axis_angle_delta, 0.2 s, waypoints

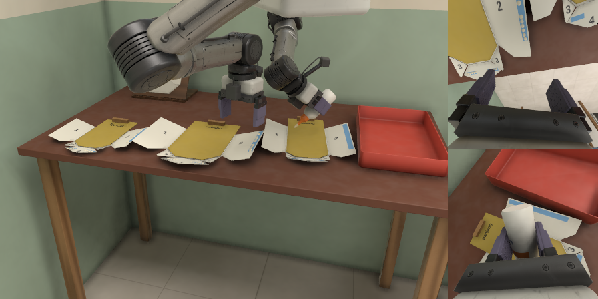R -170 -180 117, -76 -9 -64, -13 99 0, 41. L 95 -81 144, 0 0 -100, -64 77 0, 94. Base. Camera 357 860 516, -20 -88 -43, -97 23 0

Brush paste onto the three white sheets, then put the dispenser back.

right position: -0.2 0.1 -0.1; rotation: 0.56 0.34 -0.75 0.1; gripper: 3.6
left position: -0.2 -0.1 -0.2; rotation: -0.49 0.84 -0.24 0.4
base: 0.0 0.0 0.0
